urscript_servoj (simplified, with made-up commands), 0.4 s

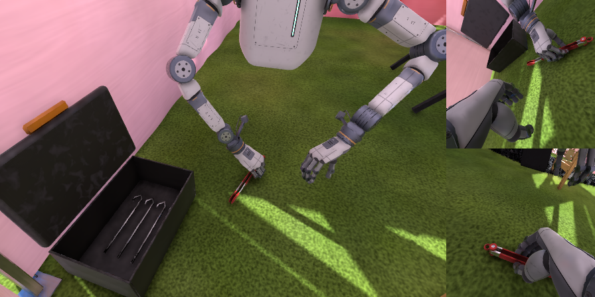R joints 43 21 -127 72 16 3 55, 186 -1 24, -34 9 -94, 33 94 -3, 12, tips 13 34 123, 21 60 125, 4 61 124, -13 73 122, -27 71 109. L joints -2 68 -50 110 58 -17 -42, 298 208 158, 25 8 -97, -35 94 -1, 57, tips 15 -10 124, 21 -83 125, 4 -83 126, -12 -83 122, -28 -85 109. Torso joints 20. Camera 905 53 760, -72 -19 -67, -26 96 1
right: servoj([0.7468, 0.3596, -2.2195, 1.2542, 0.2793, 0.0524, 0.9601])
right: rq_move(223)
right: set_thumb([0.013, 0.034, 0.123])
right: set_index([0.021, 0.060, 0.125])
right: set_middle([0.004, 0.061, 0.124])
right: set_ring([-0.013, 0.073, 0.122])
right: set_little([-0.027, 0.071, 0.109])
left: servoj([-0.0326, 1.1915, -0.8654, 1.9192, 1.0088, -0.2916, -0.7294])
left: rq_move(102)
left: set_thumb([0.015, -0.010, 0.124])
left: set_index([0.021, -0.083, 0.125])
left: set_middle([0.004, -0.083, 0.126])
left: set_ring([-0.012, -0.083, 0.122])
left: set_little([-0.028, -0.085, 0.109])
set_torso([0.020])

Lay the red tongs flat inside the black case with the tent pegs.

right: servoj([0.7471, 0.3598, -2.2196, 1.2540, 0.2799, 0.0541, 0.9604])
right: rq_move(234)
right: set_thumb([0.014, 0.035, 0.123])
right: set_index([0.021, 0.060, 0.124])
right: set_ring([-0.013, 0.074, 0.122])
left: rq_move(103)
left: set_thumb([0.015, -0.011, 0.124])
left: set_little([-0.027, -0.085, 0.109])
